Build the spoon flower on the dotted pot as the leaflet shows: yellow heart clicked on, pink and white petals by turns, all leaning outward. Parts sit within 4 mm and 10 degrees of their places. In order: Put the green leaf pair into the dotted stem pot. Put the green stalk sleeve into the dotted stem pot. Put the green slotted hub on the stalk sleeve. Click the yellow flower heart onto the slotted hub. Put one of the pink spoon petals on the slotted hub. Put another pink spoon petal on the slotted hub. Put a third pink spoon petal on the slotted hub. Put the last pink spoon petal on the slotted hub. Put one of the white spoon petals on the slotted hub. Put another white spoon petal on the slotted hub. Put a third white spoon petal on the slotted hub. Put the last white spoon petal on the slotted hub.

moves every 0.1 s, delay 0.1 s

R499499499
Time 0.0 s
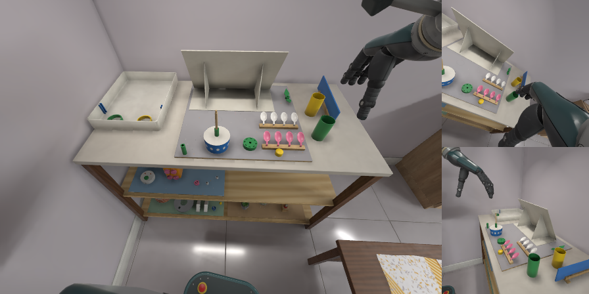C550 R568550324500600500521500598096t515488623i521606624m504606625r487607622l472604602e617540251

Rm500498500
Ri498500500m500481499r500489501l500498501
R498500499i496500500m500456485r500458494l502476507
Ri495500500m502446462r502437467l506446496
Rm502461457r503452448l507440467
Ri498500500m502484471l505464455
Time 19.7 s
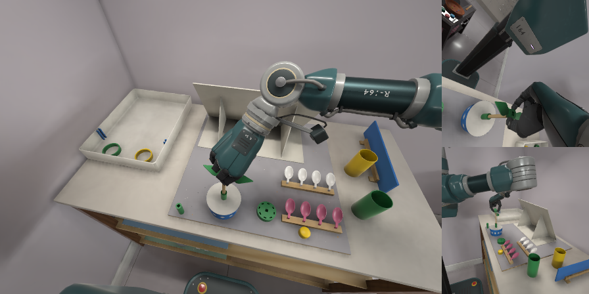C550 R503589301473595515448499415010t516527624i516559626m507544565r490543558l479541553e596531281

R494502503498498500500
R496503502
R498505500
R499506499
R499506499
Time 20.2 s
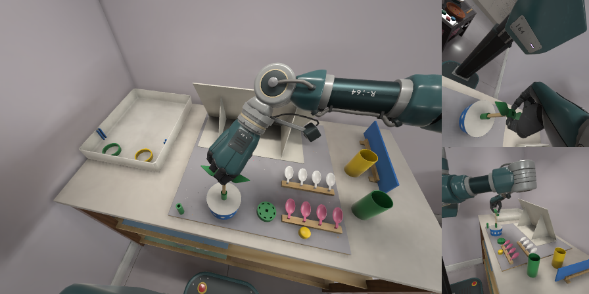C550 R502590302473595513449497414010t516527624i516559626m507544565r490543558l479541553e594532282

R499505500
R499503500
R498501500t499506499m500500501r500499501
R497500499
hold
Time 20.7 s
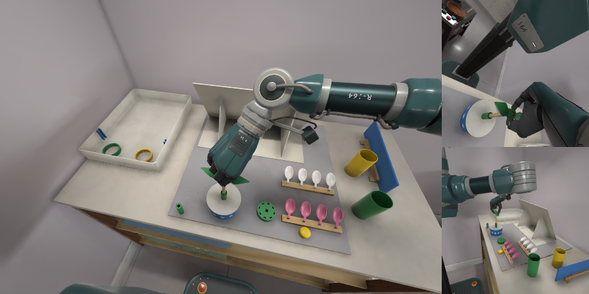C550 R501592302473595513449497414010t515527624i516559626m507544566r490542559l479541553e594533283

R499500498
hold
R500500498
R500501499
hold
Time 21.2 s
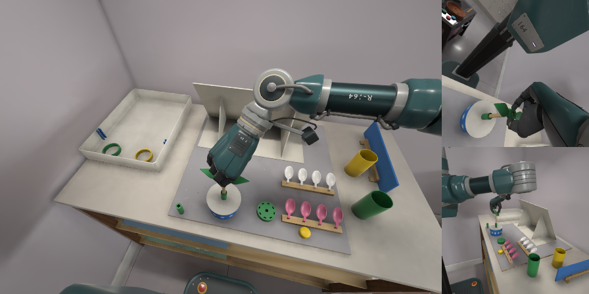C550 R502592301473595513449497414010t514527624i516559626m507544566r490542559l479541553e594533283

R499500501
hold
R498501500
R498502499
R498503499
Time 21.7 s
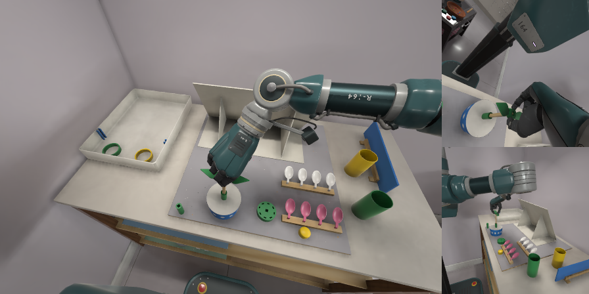C550 R502593302473595513449497414010t514527624i516560626m507544566r490542559l479541553e594534283

R499504499t502505499
hold
hold
hold
R498500499499500498500
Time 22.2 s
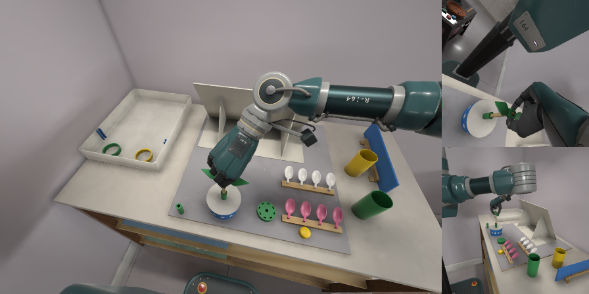C550 R502594302473595513449497414010t516527624i516560626m507544566r490542559l479541553e594534283

R498501499498500495500
R497501500496500492500
R497501501494500490500
R496501501493499487500
R496502500492499486500
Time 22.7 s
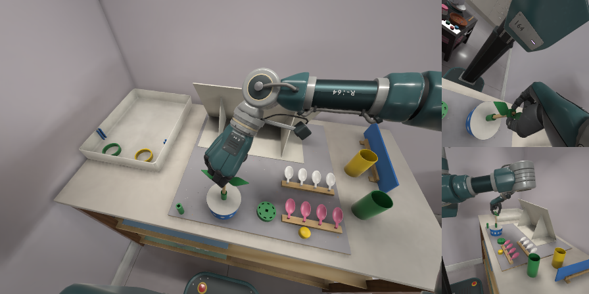C550 R501594302486599505449497414010t516527624i516560626m507544566r490542559l479541553e587531288

R496503500492499485500
R497503501492500485500t499505499
R496502501492500486500
R496503501493500487500
R497508500495499490500
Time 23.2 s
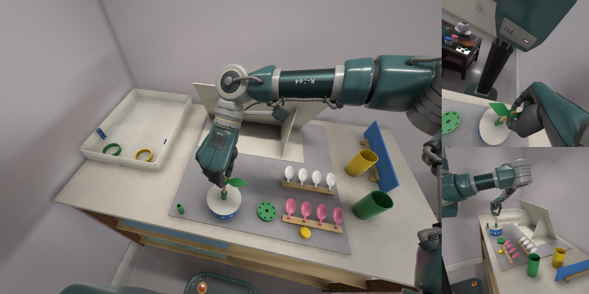C550 R501596302508599492449497414010t515527624i516560626m507544566r490542559l479541553e576529293

R498515500497499493500
R499521499498500497500
R499524499
R499525499e496510504
R498524499e496511504
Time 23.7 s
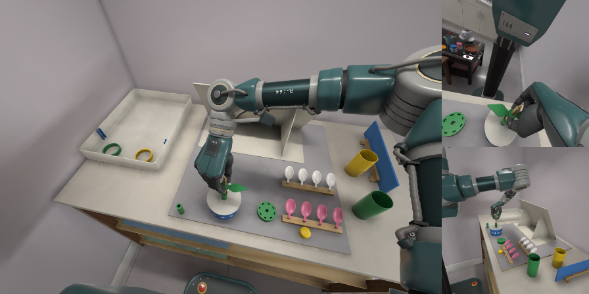C551 R501606302516598487449497414010t515527624i516559626m507544566r490542559l479541553e570533298

R498518499e497509503
R499512499
R499505500
hold
hold
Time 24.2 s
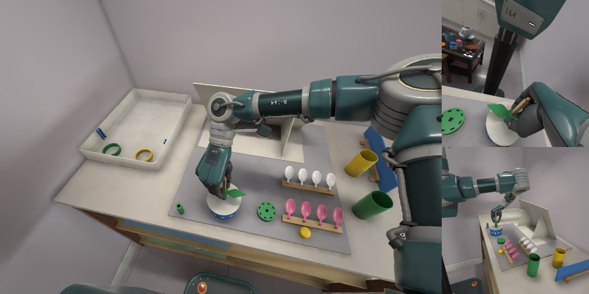C550 R501611302516598487449497414010t515527624i516559626m507544566r490542559l479541553e569536299

R499500499t500504499i500496499
Rt500501500i500499500
Rt500499500i500501500
Rt500499500i500501500
Rt500498500i500502500
Rt500497500i500502500
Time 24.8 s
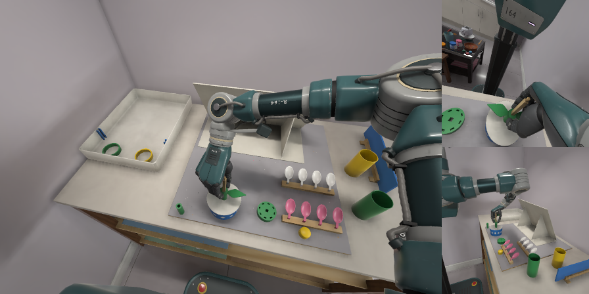C550 R501612302516598487449497414013t515525624i516561626m507545566r490542559l479541553e569536298

Rt500495500i499507500m500500501r500500501l500500501
Ri499509500m500498504r500498503l500498502
Rt500499500m500499505r500498503l501498503
Rt500502500m500500505r500498503l501498503
Ri500500499r500500502l500500502
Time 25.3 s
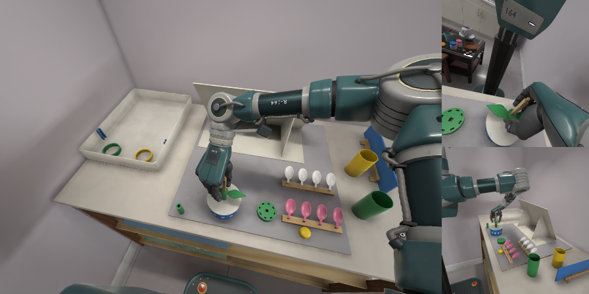C550 R501612302516598487449497414021t515522624i515571626m507543571r490539562l479538556e569536298

Rm500500502r500500502l500500502
R498498500m500500502r500500502
R497491501r500500502l500500502
R496482502
R495471502r500501501
R494461503
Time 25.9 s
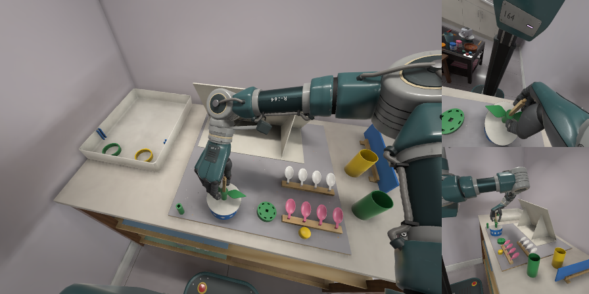C551 R500607303516598487449497414019t515523624i515570625m507543574r490540565l479538559e569532298

R493453504
R492451503500498500500
R490462499500491500500
R488477495500482500500
R487490492500476499500
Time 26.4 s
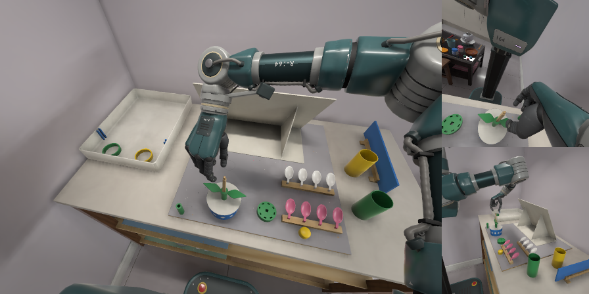C550 R497587304516598488453497412019t515523624i515570625m507543574r490540566l479539559e566524296

R486497491500473500500
R487500490500472500500
R488501490500473500500
R489500490501476500500
R490500491501479500500e481511506
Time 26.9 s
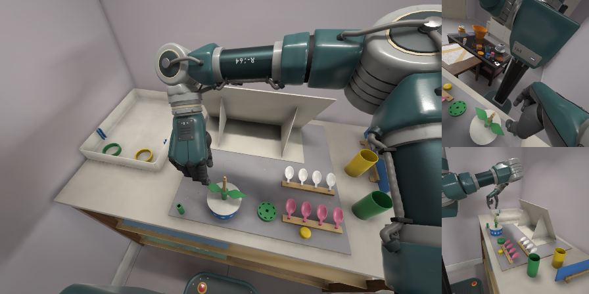C551 R492584300520598497496497400019t515523624i515570625m507543574r490540566l479539559e552524300

R492500494500483500500e487516506
R495500496500488500500e491515505
R497500498500494500500
hold
hold
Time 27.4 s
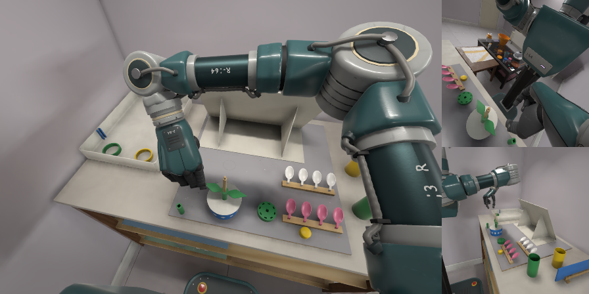C551 R488584298519598502522498403019t515523624i515570625m507543574r490540566l479539559e546528302

hold
hold
hold
R501500499
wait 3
B499500500
B491499500
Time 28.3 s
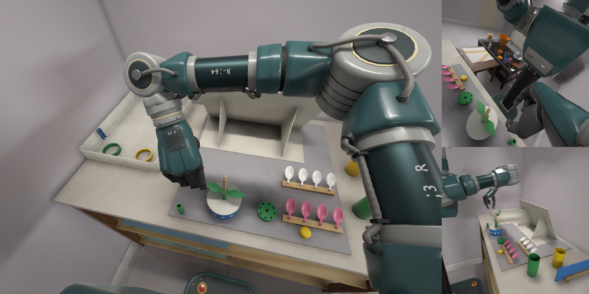C550 R489585298520598502522498403019t515523624i515570625m507543574r490540566l479539559e546528302

B477497500
B461496500
R499498494 B448494499
B441494499
B440493499
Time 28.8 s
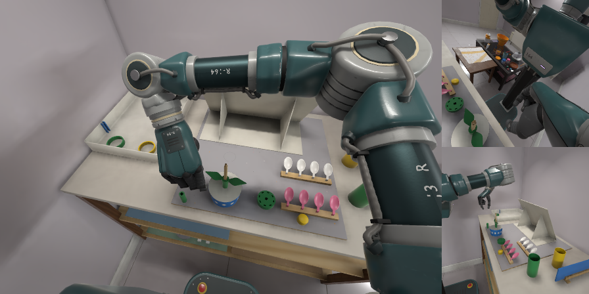C551 R488584297520598502522498403019t515523624i515570625m507543574r490540566l479539559e546528301

B445494499
B455495499
B469497500
B486498500
hold
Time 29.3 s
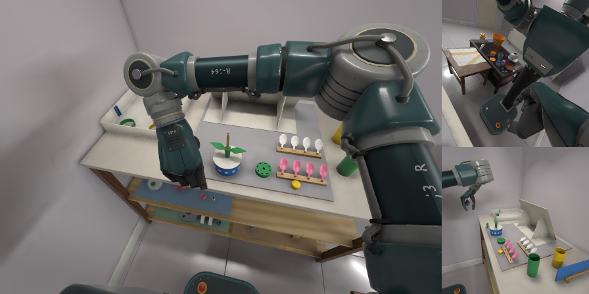C550 R489584299520598503522498403019t515523624i515570625m507543574r490540566l479539559e546529303

hold
hold
hold
hold
hold
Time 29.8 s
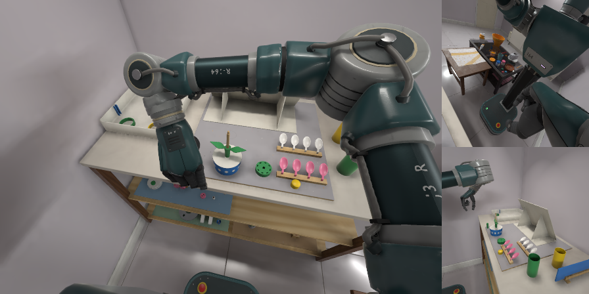C551 R489584298520598502522498403019t515523624i515570625m507543574r490540566l479539559e546528302

hold
hold
hold
hold
R498502501500495500500
R497505505500490500500
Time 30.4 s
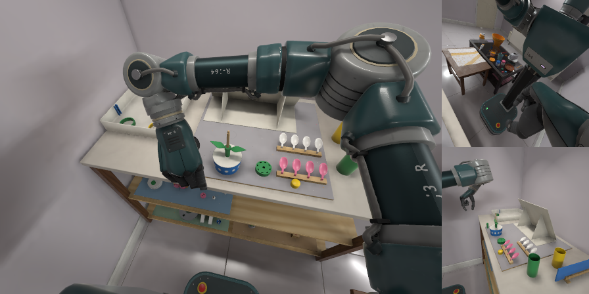C550 R489584298520598502523498403019t515523624i515570625m507543574r490540566l479539559e546528302

R495508509500483500500
R494510511500478500500
R493512513500474501500
R492513514501472501500
R493513515501471501500e480502500
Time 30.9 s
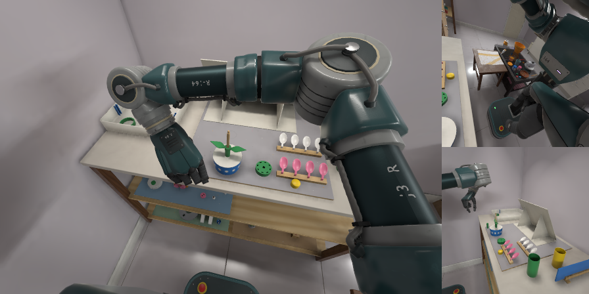C550 R486590305516598509559498419019t515523624i515570625m507543574r490540566l479539559e537532303

R493513515501470500500e483497498
R493513515500470500500e484498498
R493513515500471500500
R493513515500471501500
R494513515501471501500e496507501
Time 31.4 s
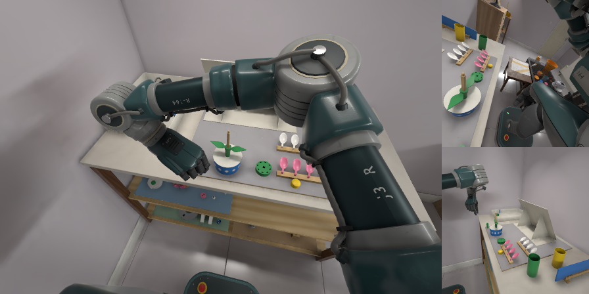C550 R482597313509598516591498458019t515523624i515570625m507543574r490540566l479539559e530532303

R494513515501471501500e500510502
R494513516500471501500e502509502
R493513516500470501500e505513503
R493513516500470501500e507513503
R493513515500471501500e512519504
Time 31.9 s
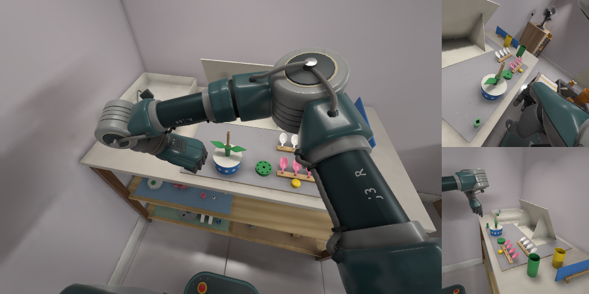C550 R479603321500598518600499504019t515523624i515570625m507543574r490540566l479539559e530536304

R494512516500471500500e515522504
R493513516500471501500e515524503
R493513516501471501500e518524503
R493513516501471501500e520525502
R493512516500471501500
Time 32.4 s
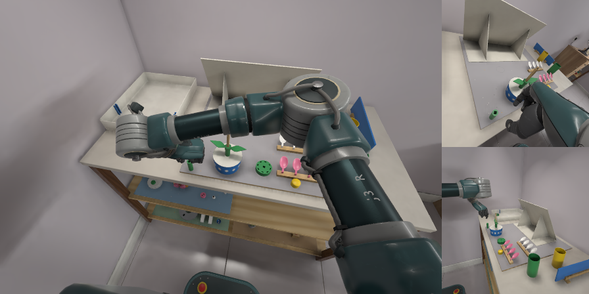C550 R475611331490598514583500556019t515523624i515570625m507543574r490540566l479539559e538549305

R493516515500473501500
R494515513500476501500
R496518508500484500500e516548496
R498519504500492500500e514560494
R500515500500498501500
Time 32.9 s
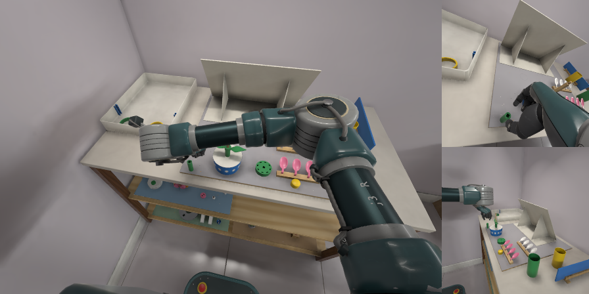C550 R473618336487599509559501580019t515523624i515570625m507543574r490540566l479539559e545555305

R500505500
hold
hold
hold
R498508499
R498516499501501499500e496516497
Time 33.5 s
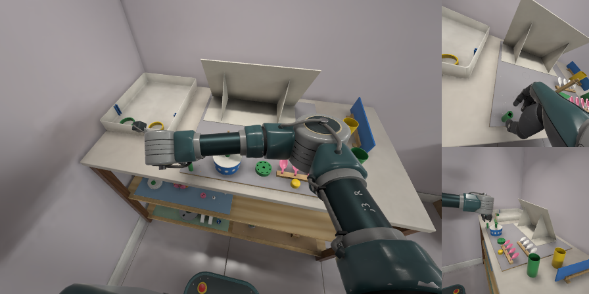C550 R473620336486598510559501581019t515523624i515570625m507543574r490540566l479539559e546565304

R498519499e498523495
R499516499e499521495
hold
R500503499
hold
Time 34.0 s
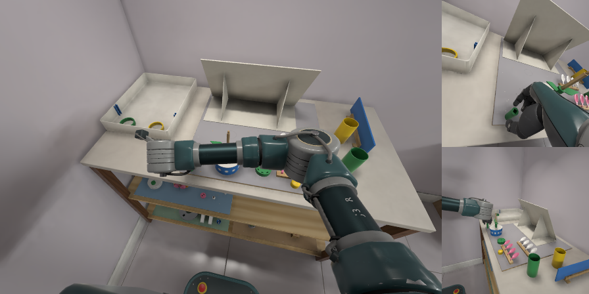C550 R472628336487599510559500581019t515523624i515570625m507543574r490540566l479539559e545573302

hold
Rt500505500i500496500
hold
Rt500505500i500496500
Rt500504500i500496500
Rt500504500i500496500
Rt500504500i500496500
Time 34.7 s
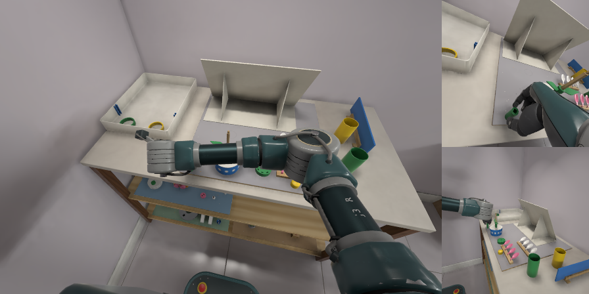C550 R472628336487599510559499581011t515529624i515566625m507543574r490540566l479539559e545573302

Rt500504500i501496500
Rt500504500i501496500
Rt500502499i500498499
Rt500506498i500494498m500500499r500500499l500501499
Rt501510497i501490497m500500497r500500497l501500497
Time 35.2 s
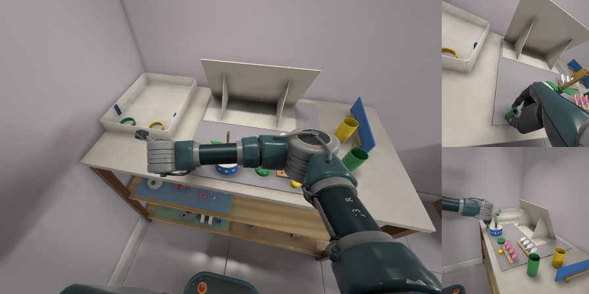C550 R472628336487599510559499581006t515532625i515562625m507544574r490540566l479539559e545573302

Rt501511497l501501497
Rt501511497i501490497m500500497r500500497
Rt501511497m500500497r500500497l501500498
Ri502490497m500500497l500500498
Rm500500497r500500497l500500498
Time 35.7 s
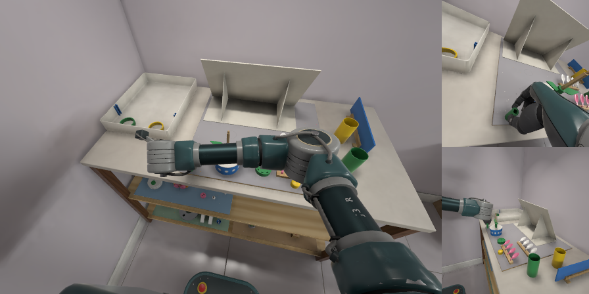C550 R472628336487599510559499581004t515534624i515561625m507544569r491540561l479539555e545573302

hold
R499498500m500500497r500501497l500501498
R500491500
R501481500500499500500t502511497m500500497r499501498l500501498
R507469500500497500500
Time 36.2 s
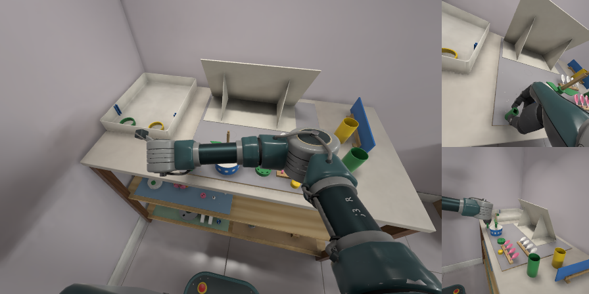C551 R472625336487599511559499581004t515534624i516561625m507544565r491541558l479541552e546571302

R514461501500494500500e520470504
R522455503500492500500m500501499r500501499l500501499e529459503
R526453504500491500500
R527452504500490500500
R527451503500489500500
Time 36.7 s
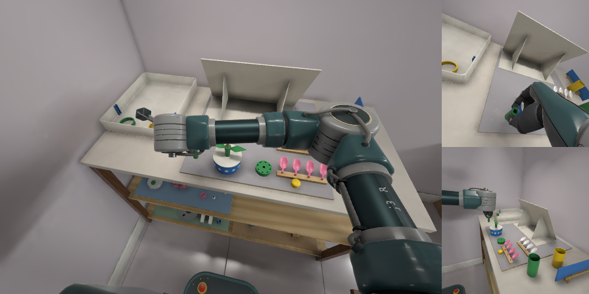C551 R481604338485598509549500587004t515534624i516561625m507545563r490542556l478542551e560554303

R527451504500489500500
R527452504500489500500
R528453504500489499500
R529456504500488499500
R530472505500488500500
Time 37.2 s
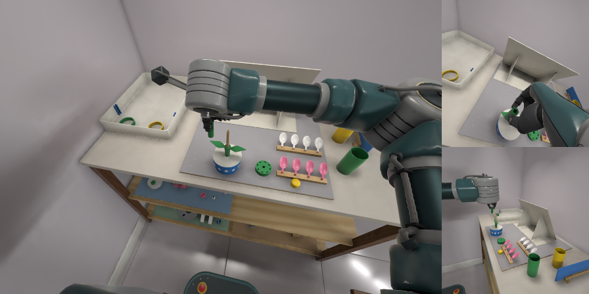C550 R496580340484599506532499595004t515534624i516561625m507545563r490542556l478542551e578541295

R528491505500489500500
R519509503500493500500
R508515501500496500500
R500513500
hold
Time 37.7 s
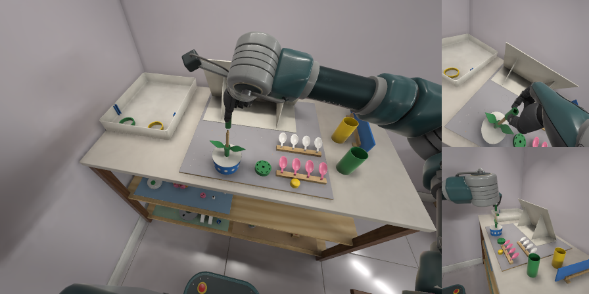C550 R505578342483599503519500598004t515534624i516561625m507545563r490542556l478542551e587543290

R499501499
Rt503511497r500501500
hold
hold
hold
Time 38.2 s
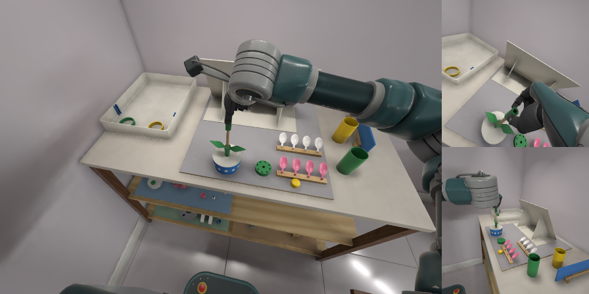C550 R506580342483599504518500598004t516534624i516561625m507545563r490543556l478542551e587544290

hold
hold
R498499499
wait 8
R499501499501502500500
R499502499502504500500
R498503498502505500500
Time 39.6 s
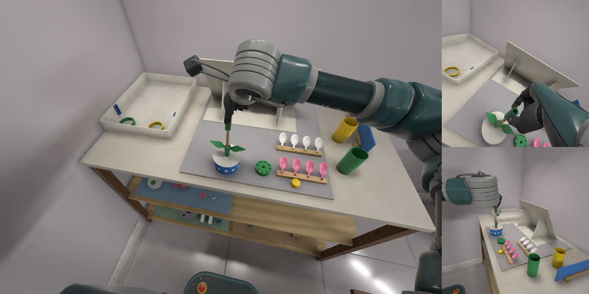C550 R506580342483598505520499598004t517534624i516561625m507545563r490543556l478542551e587544290

R498504498
R498506498
R499506499
R499505500
R499504500
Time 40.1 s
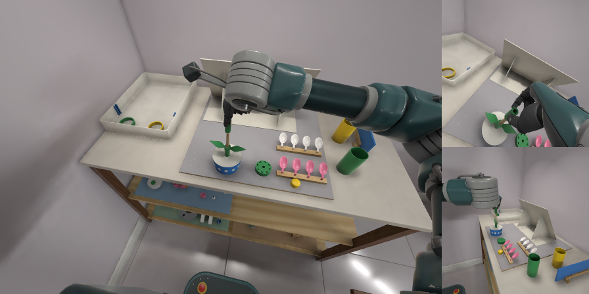C550 R505583342483598506524498597004t517534624i516561625m507545563r490543556l478542551e587545290

hold
R498501499
Rt500510497
R498500498
hold
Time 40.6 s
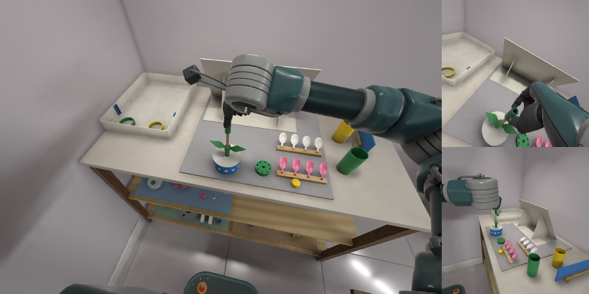C550 R505583342483598507524498597004t516534624i516561625m507545563r490543556l478542551e587545291

R499500498
R500501499
hold
R500501500
hold
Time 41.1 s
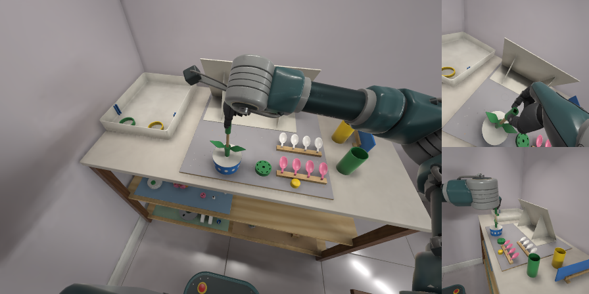C550 R505583341483598507524497597004t516534624i516561625m507545563r490543556l478542551e587545290

R499501500
hold
R498503499
R498505499
R499506499
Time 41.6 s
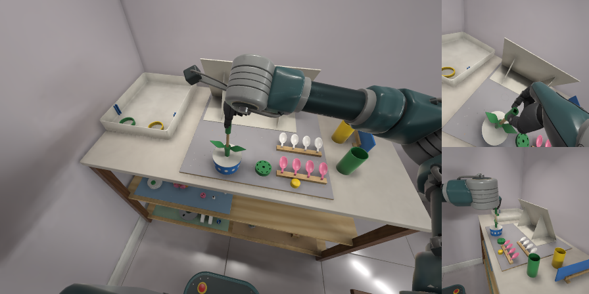C550 R505584342483598507524497597004t516534624i516561625m507545563r490543556l478542551e587546291

R499500499
hold
hold
hold
R499500499
